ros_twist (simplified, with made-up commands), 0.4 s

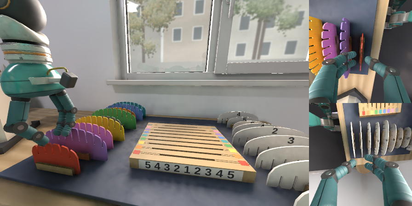R 399 -304 264, 7 1 -100, 100 1 7, 19, tips 0 -19 145, 12 18 147, -12 18 147. L 362 287 104, 6 -1 -100, -100 -2 -6, 20, tips 0 19 145, 12 -18 147, -12 -18 147. Base. Head 12 12. Camera 189 19 221, 96 20 -21, 21 -98 0

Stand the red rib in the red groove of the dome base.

right_twist: {linear: {x: 0.000, y: 0.000, z: 0.000}, angular: {x: 0.00, y: 0.00, z: 0.00}}
right_gripper: {position: 0.020}
right_thumb: {thumb_x: 0.000, thumb_y: 0.000, thumb_z: 0.000}
right_index: {index_x: 0.000, index_y: 0.000, index_z: 0.000}
right_middle: {middle_x: 0.000, middle_y: 0.000, middle_z: 0.000}
left_twist: {linear: {x: 0.001, y: 0.002, z: -0.050}, angular: {x: 0.00, y: -0.01, z: 0.01}}
left_gripper: {position: 0.005}
left_thumb: {thumb_x: 0.000, thumb_y: -0.016, thumb_z: 0.000}
left_index: {index_x: 0.000, index_y: 0.016, index_z: 0.000}
left_middle: {middle_x: 0.000, middle_y: 0.016, middle_z: 0.000}
cmd_vel: {linear: {x: 0.000, y: 0.000}, angular: {z: 0.000}}
head: {pan: 0.00, tilt: 0.00}
